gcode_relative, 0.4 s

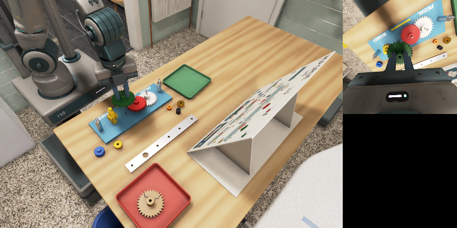R 458 70 129, 1 1 -100, 45 90 2, 19. Base. Camera 885 -177 617, -41 47 -78, 74 68 1

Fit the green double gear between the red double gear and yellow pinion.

G91 G1 X-9.3 Y2.6 Z0.9 A0.0 B0.0 C0.0 S0.0
